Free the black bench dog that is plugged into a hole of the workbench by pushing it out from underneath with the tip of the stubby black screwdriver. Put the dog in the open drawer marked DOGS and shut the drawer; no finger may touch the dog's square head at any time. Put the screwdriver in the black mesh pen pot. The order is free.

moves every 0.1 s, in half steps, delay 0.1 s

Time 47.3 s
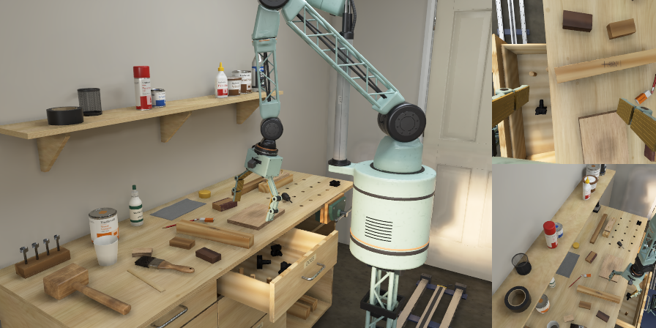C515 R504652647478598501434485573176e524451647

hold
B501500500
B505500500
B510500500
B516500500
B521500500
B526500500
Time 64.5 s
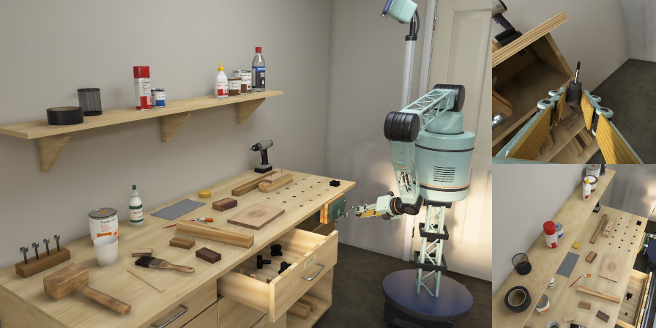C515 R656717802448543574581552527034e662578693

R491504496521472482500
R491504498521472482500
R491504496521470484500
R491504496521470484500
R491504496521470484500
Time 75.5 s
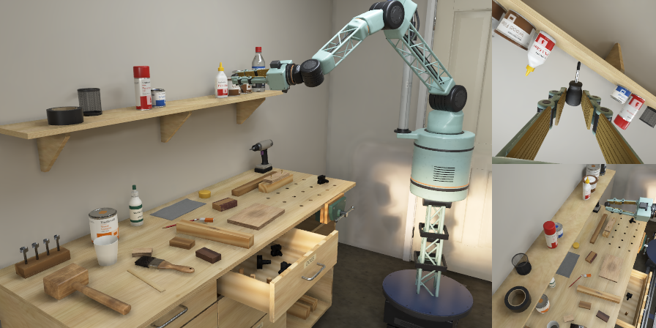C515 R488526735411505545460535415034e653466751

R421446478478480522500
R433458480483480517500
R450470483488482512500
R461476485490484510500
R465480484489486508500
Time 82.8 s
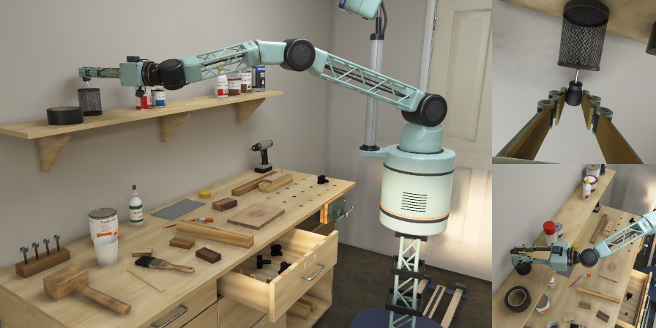C515 R353520663404498527473500404034e547504673

R506536501
R504526501
R504514499
R502504500500500500510
R500500500500500500507
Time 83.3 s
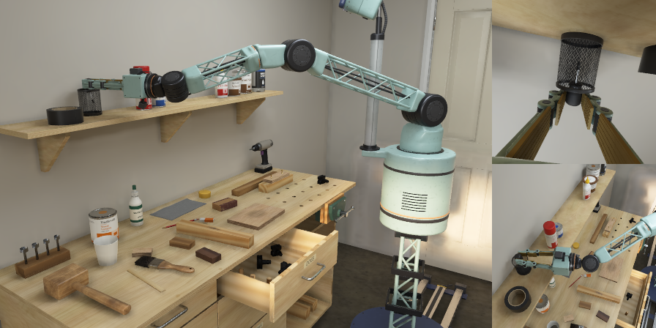C515 R355529662404498527473500404034e547505673

hold
hold
hold
hold
hold
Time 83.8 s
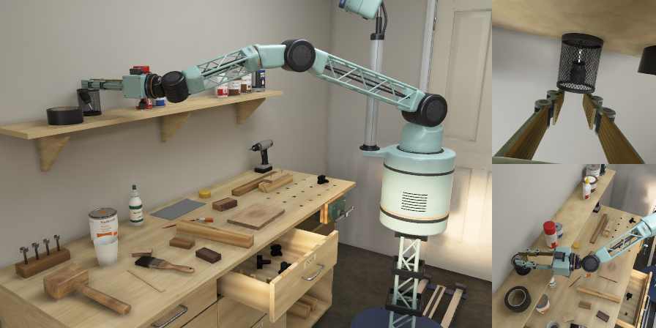C515 R355529662404498527473500404042e547505673

hold
hold
hold
R500498502
hold
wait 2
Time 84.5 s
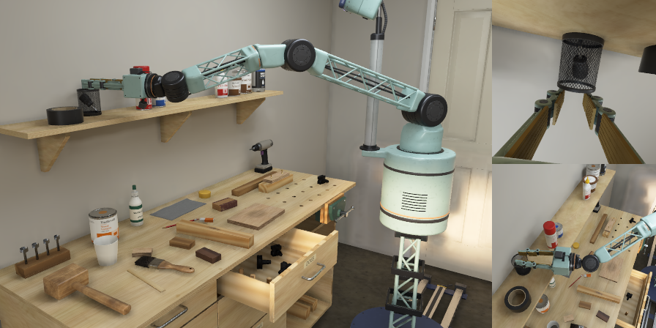C515 R355529663404498527473500404041e547505673

R504476499
R509456496
R531452492
R552472486
R578484481500502498500
R596496482499502494500
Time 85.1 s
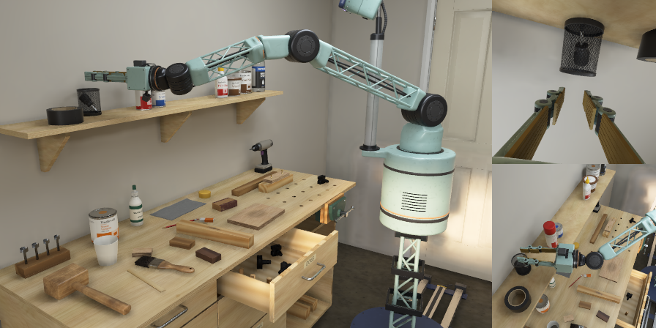C515 R361521661404497527473500404041e552494673

R610510488496504489500
R614522501493506483500
R612534510492508479500
R610540514492508479500
R608546514492508479500
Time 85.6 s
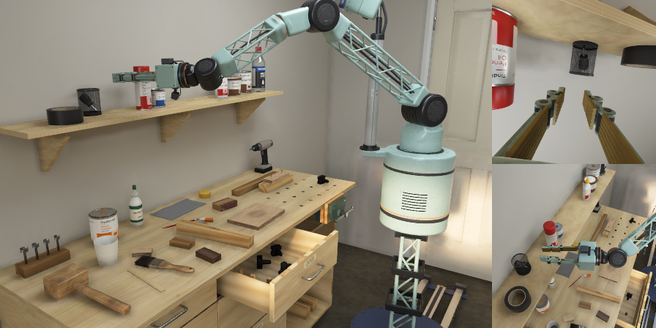C515 R388524659404506527473499404041e569467672

R606548515490510479500
R605552517490512479500
R603558517490512479500
R601564518490512481500
R599566518491512483500
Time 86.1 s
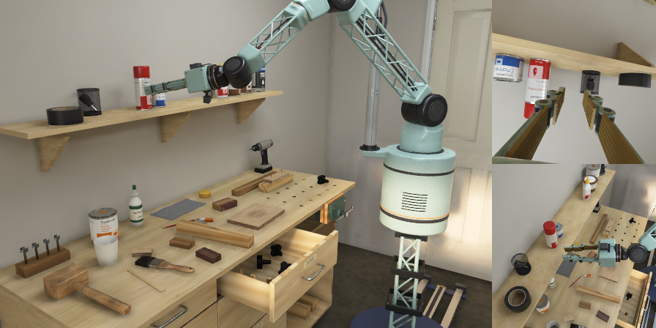C515 R416536663407521531468496405042e584450673

R597568519491512483500
R595568521491512483500
R596570523491512485500
R593572521491514485500
R591576522493514485500
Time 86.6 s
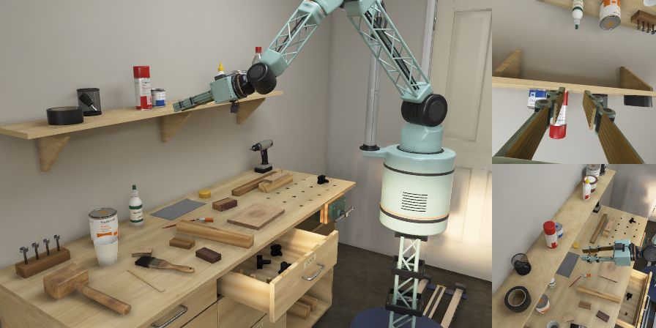C515 R441553667412533534461492408041e593442672

R591574522493514485500
R592576524494512487500
R590576524494512487500
R588578524494512487500
R588580524494514487500
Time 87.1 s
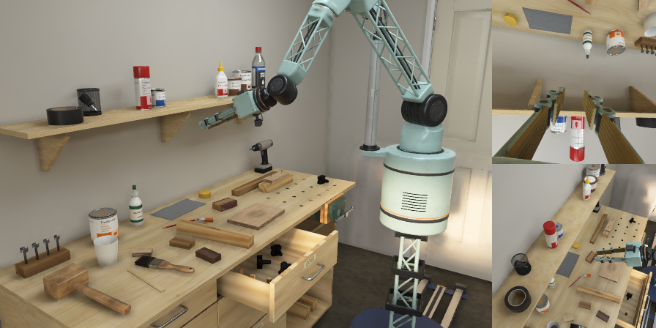C515 R467573673419544539452490413041e597440670

R588580526494514487500
R588582526495512487500
R589580528496512489500
R587582529496512489500
R585582529495512487500
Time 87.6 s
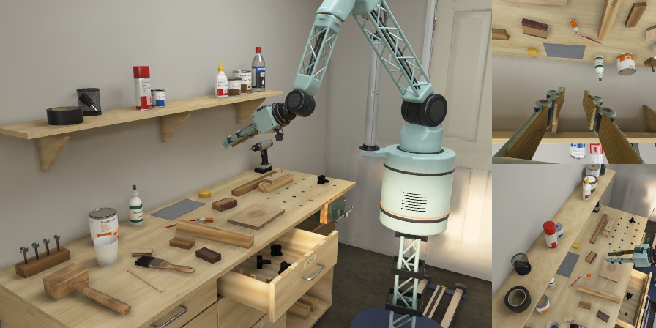C515 R487591679426551543445490417041e596442666

R585584529495512487500
R585584529495512487500
R585584529495512487500
R583584529495512485500
R583586529495510485500
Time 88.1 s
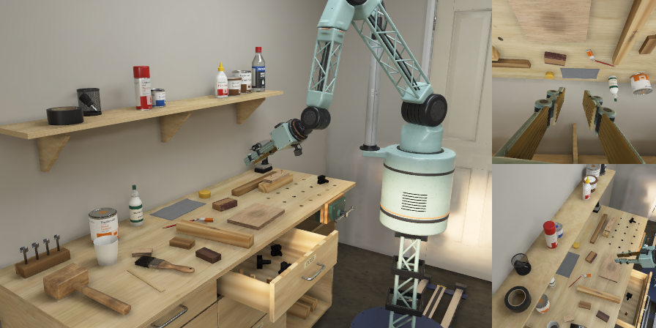C515 R509612686434559547438491422042e591448661

R580586528495510485500
R579586530495510485500
R574578527493510483500
R568572524493508483500
R552558519495506485500
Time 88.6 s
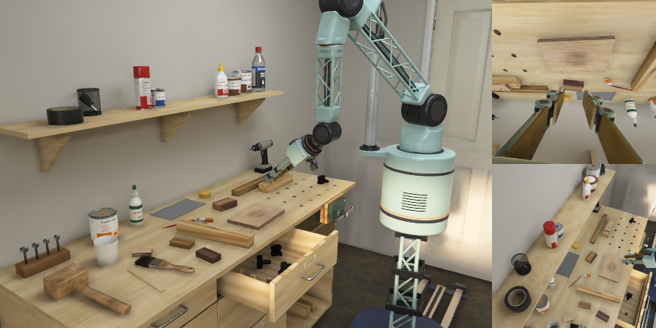C515 R531635694445568548431495428041e582460656

R539546513496506489500
R535538512496506489500
R533536512496504491500
R530536511494504491500
R528534509494504491500
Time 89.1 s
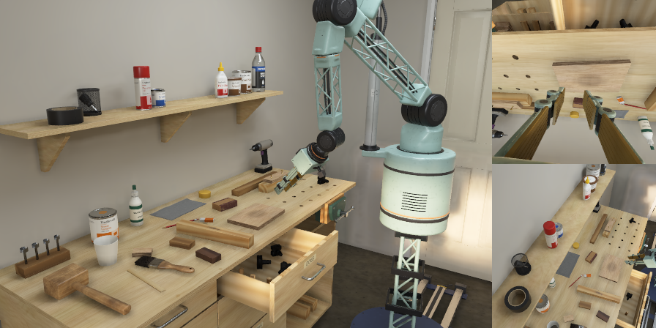C515 R541645697452574548428498430042e578465655

R518522507
R507508503
hold
hold
hold
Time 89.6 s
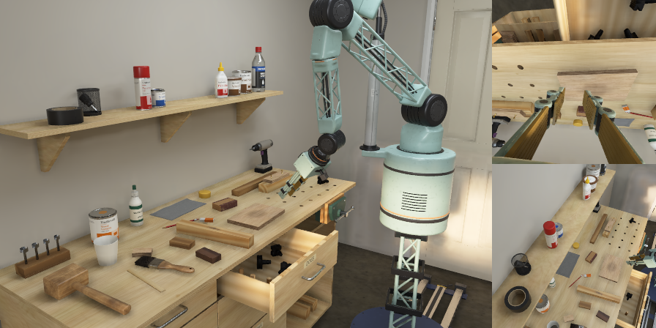C515 R544650699455576547427499432042e576468656

B504499500
B510498500
B518496500
B526494500
B534492500
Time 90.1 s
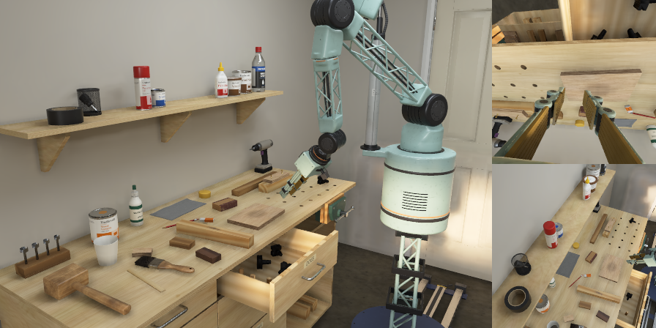C515 R546650702456577547427500432041e578467659

B541491500
B546490500
B552488500
B557487500
B562487500
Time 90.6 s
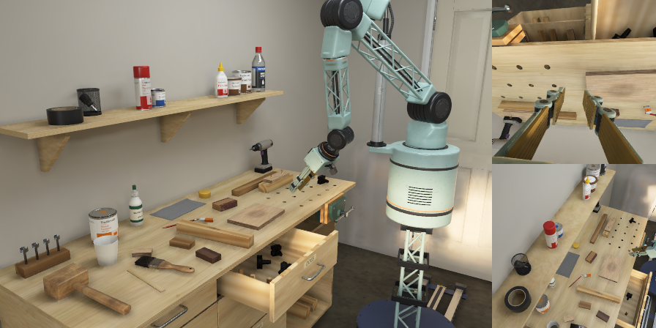C515 R561650722456577547427500432041e595467682

B565486500
B567484500
B569484500
B571485500
B571484500
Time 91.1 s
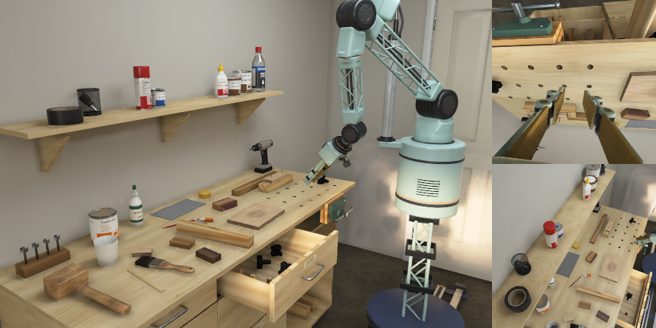C515 R580650747456576547427500432042e611467705

B570484500
B569485501
B566485500
B563485500
B559487500
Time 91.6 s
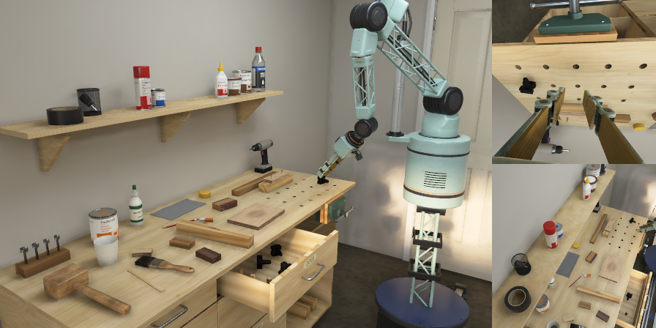C515 R602650778456577547427500432041e633467735

B554488500
B549489500
B543490500
B537492500
B530494500
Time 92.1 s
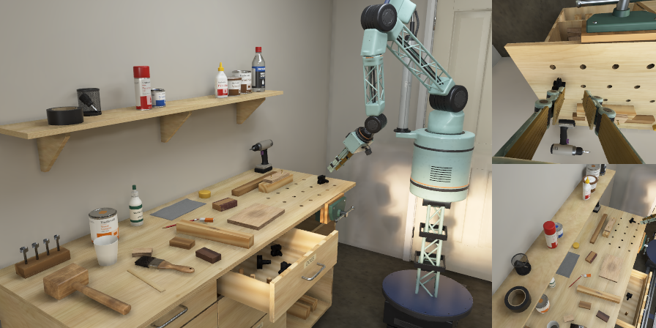C515 R618650800456577546427499431042e650467758

B522495500
B514496500
B506498500
hold
hold
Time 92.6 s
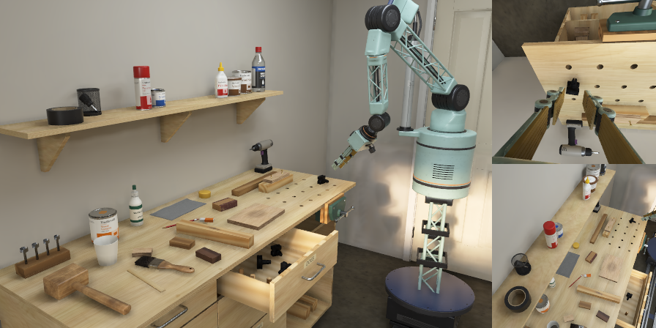C515 R625650809455577546427499431041e656467766

hold
hold
R493520507
R485542517500502500500
R474564525500504500500
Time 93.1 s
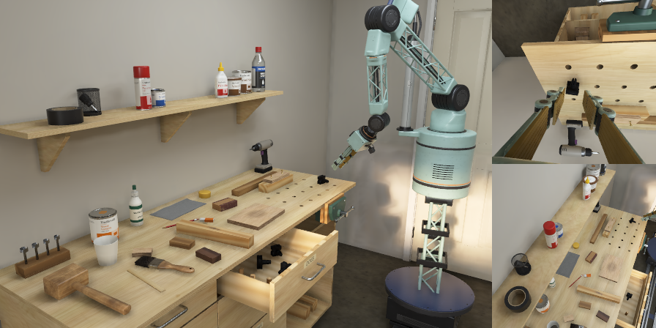C515 R624651809456577547427500432041e655469766

R473572527500504500500
R473568529
R471560530500500500500
R476544527
R481532520
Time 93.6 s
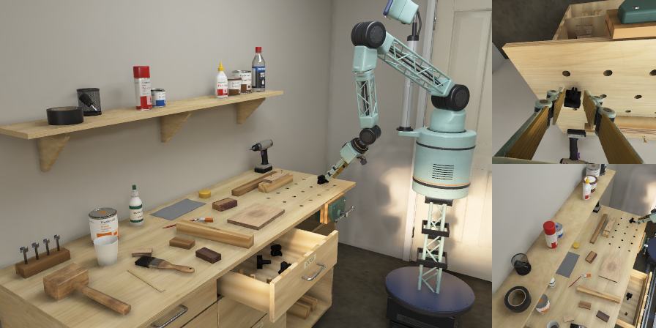C515 R617668816458576549425501434041e641486770

R488524514
R492518512
R495510505
hold
hold
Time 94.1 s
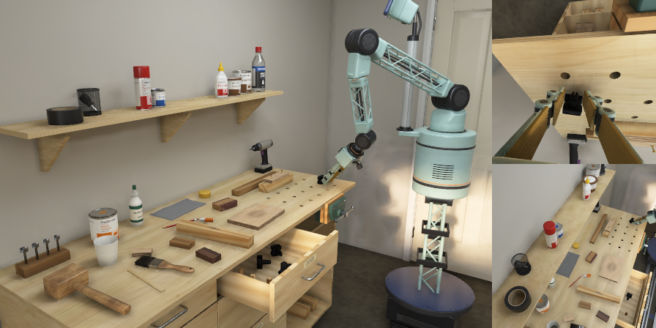C515 R614674820458577548425500434042e636492774

R500500500500500500460
R498500500500500500460
R500500500500500500460
hold
hold
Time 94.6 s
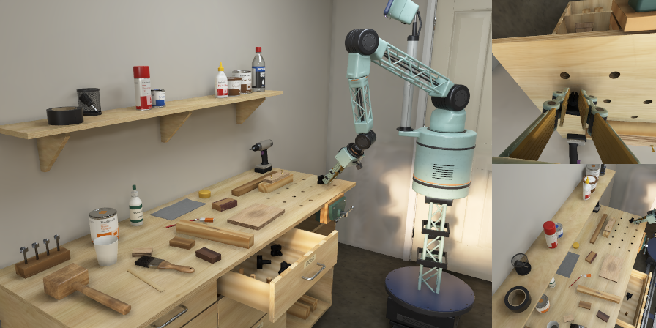C515 R614674820457577548425500434016e636492774

hold
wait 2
R502474498
R503448495
R507428493
R507426495
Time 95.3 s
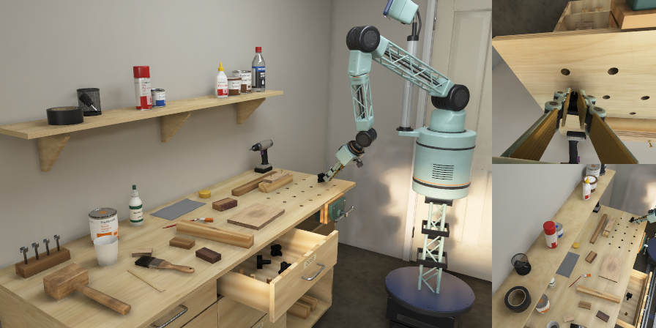C515 R614669820457576548426500433016e639487774

R505436495
R505452495
R502476498
hold
hold
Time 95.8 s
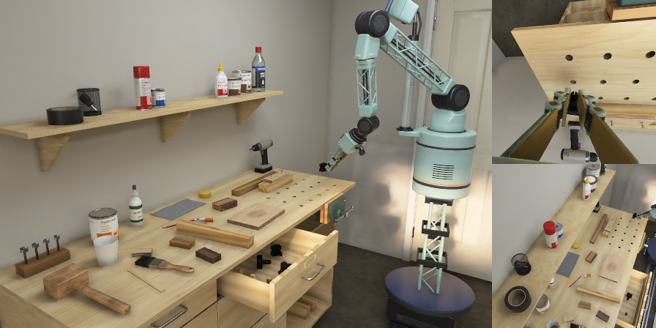C515 R616655818458577548425500433016e647472776

hold
B500501501
B500501510
B500500526
B500500544
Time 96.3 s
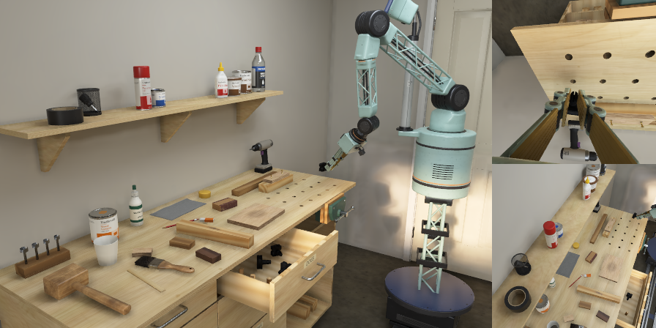C515 R615655817457577548426500433016e648472775

B500500557
B500500565
B500500566
B500500561
R500500500498500500500 B500500549
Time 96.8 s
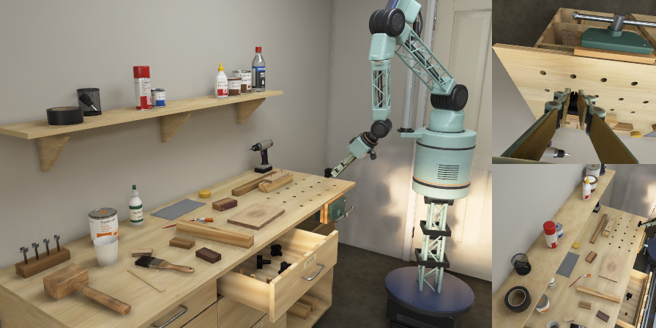C515 R619655787448576539440501420016e659472751

B500500533
B500500515
hold
hold
hold
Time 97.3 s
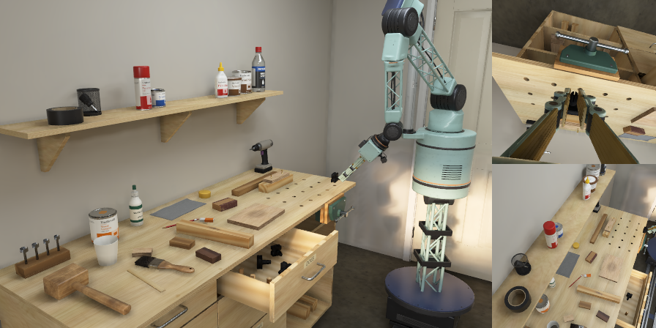C515 R623655771444576533449500414016e667473740

hold
hold
R494500477498492498500
R487502452498484498500
R483504428497476496500
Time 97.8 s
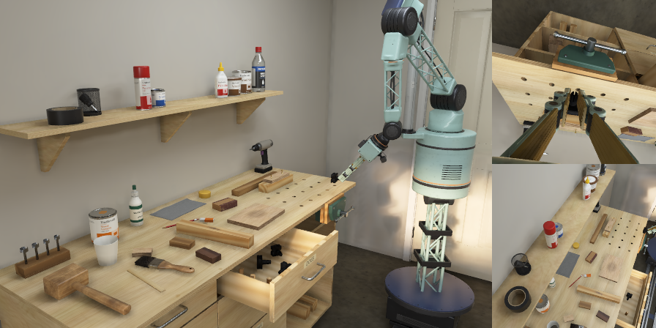C515 R622655767444577529453500411016e667472740

R478504413495470497500
R472502402491466496500
R470502394491462496500
R467502390489460496500
R465504390489460496500
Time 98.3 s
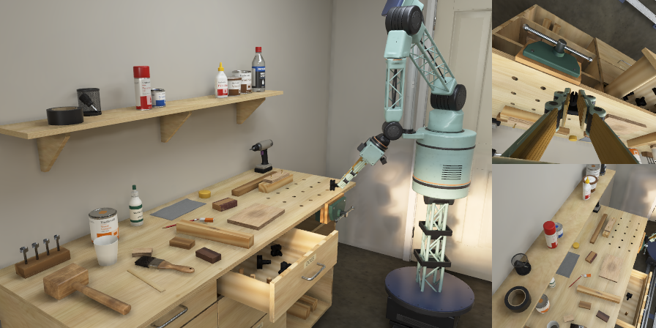C515 R615656742441580510480498402016e670471738

R462504393489460496500
R460506396489460498500
R458506396487460498500
R457508400488462500500
R459506412490464500500
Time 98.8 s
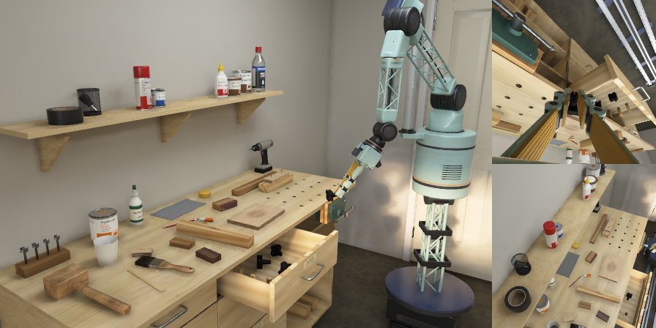C515 R606658717443581488510493401016e668472739

R462506426490468500500
R469506445492476499500
R476508458492480501500
R479506461494482501500
R474508458496482501500
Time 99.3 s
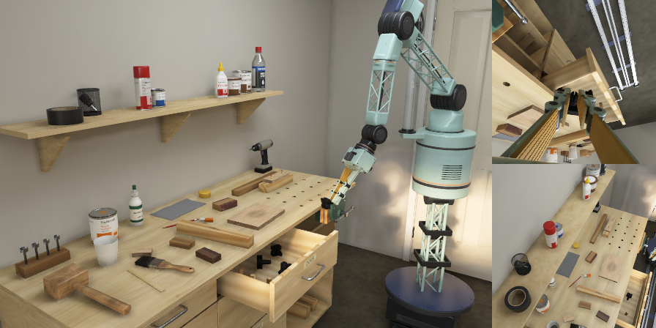C515 R598660701447580472531488406016e663476741

R464510448496476503500
R454516437496470503500
R442520431497466505500
R434524429497464505500
R429528434498462509500
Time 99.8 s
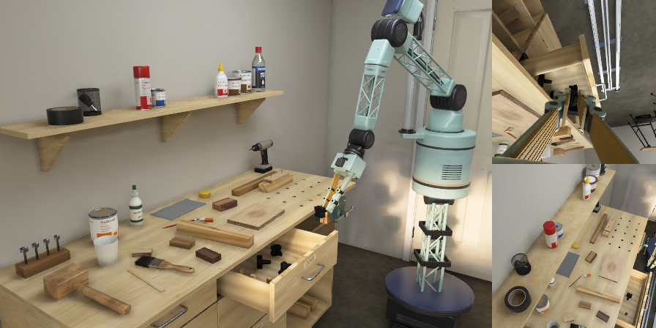C515 R586663685453579460553489416016e657484742

R422532443500462510500
R423534455502464512500
R427532467502468512500
R437528477502474512500
R450522485502480510500
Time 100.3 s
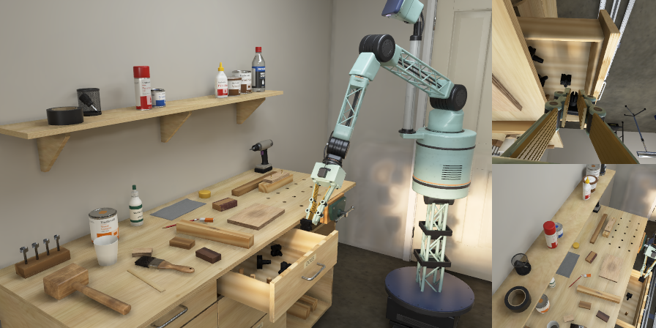C515 R566672672462577449578497438016e644502745

R470514493501490508500
hold
hold
R500500500500500500500
R500500500
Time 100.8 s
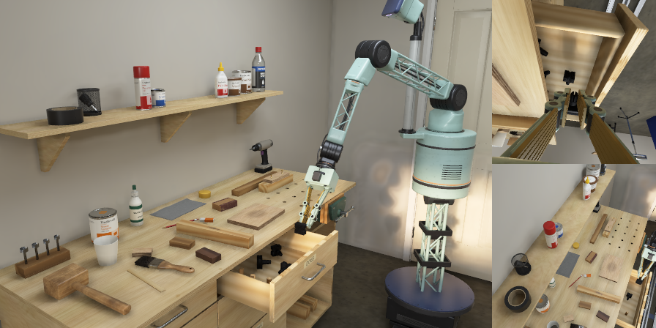C515 R562674671462576448581500441016e642506746

hold
hold
hold
R497528496
R497558493
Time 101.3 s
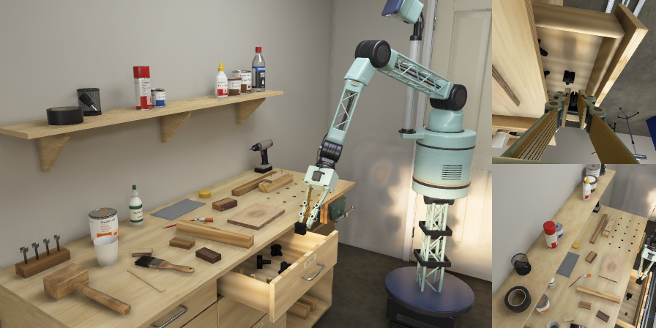C515 R562674671462577448581500441016e642505746

R492586489
R492592491
R492594491
R492594491
R495584493
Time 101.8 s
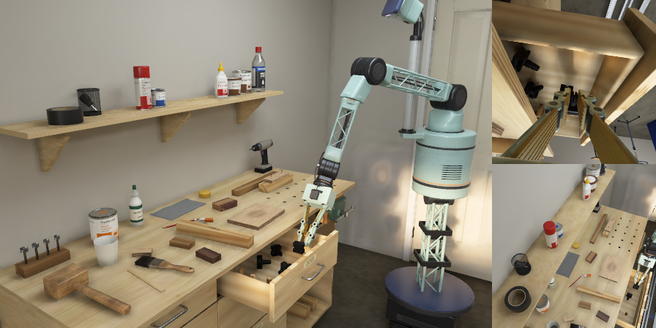C515 R560697669463577448581499442016e637524742

R495568495
R497548494
R497534496
R498524498
R498518498
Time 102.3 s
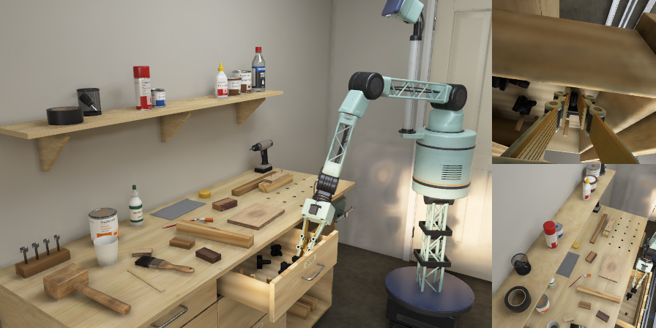C515 R559711667463577448581500441016e635540740

hold
R500502500500500500517
hold
hold
hold
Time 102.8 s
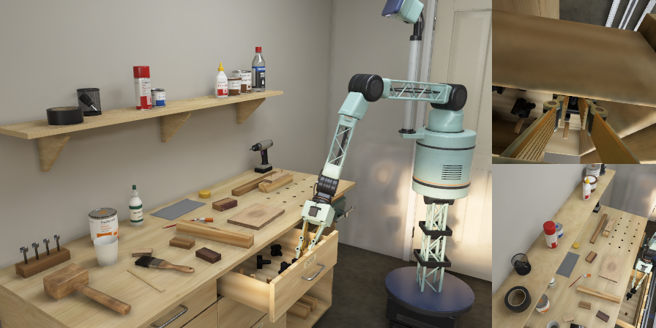C515 R559713667462577448581500441033e635542740

hold
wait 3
R505484505
R508464511
R508438513
R506422509
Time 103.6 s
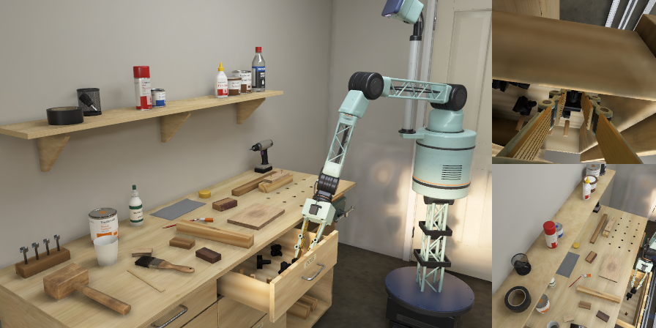C515 R560709668462576448581500441033e635538740

R505404507
R507392507
R505394505
R507404503500500498466
R511424496497504496500
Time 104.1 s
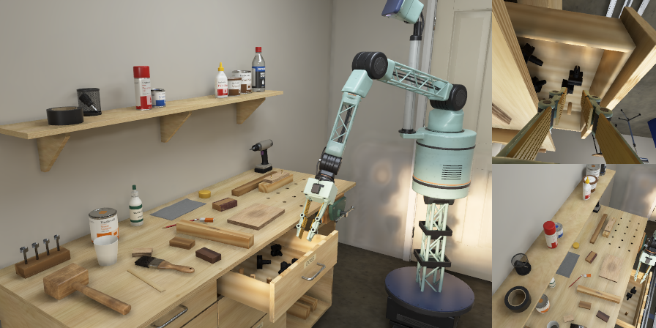C515 R561683671462576448581500441033e640511744

R518440488495510497500
R528456476493516495500
R539466470488524492500
R546470465486530492500
R555474465486534492500
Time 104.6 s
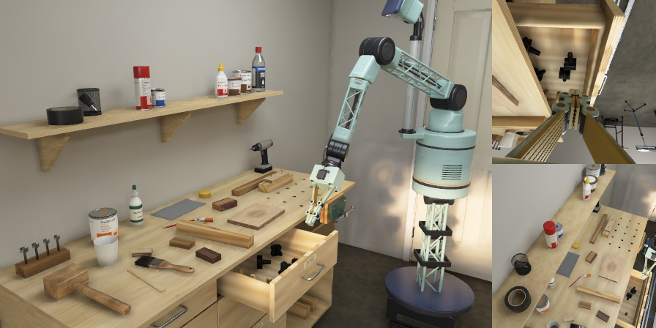C515 R568669666458574448571492430000e649500739

R559480467486534492500
R560484471487536494500
R560492475489538496500
R563498476491538498500
R561506480494538501500
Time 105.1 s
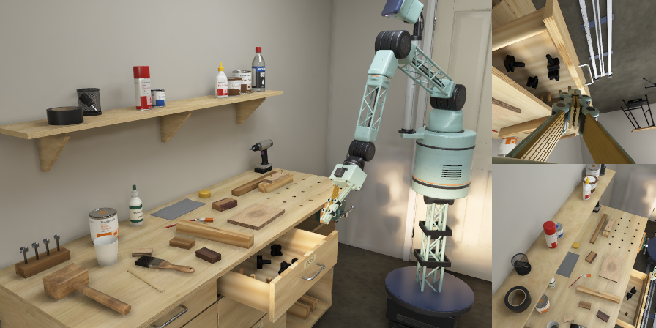C515 R584665659446571455545479413000e663495725

R560512483495540505500
R556520483498538509500
R548522487502534510500
R537524493504530509500
R527520493504524509500
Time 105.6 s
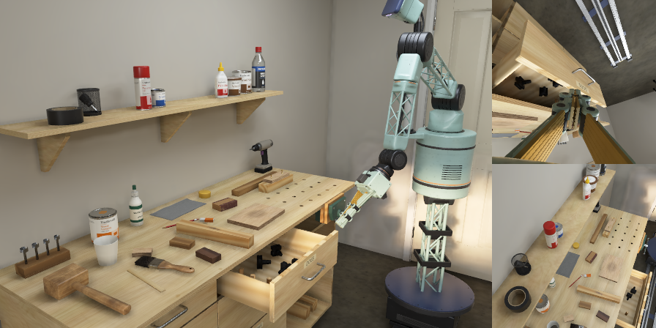C515 R597668655433567469519476405000e677499710

R521518492504520509500
R517520493504518509500
R517526493504520511500
R519534490506524513500
R518546487509530515500
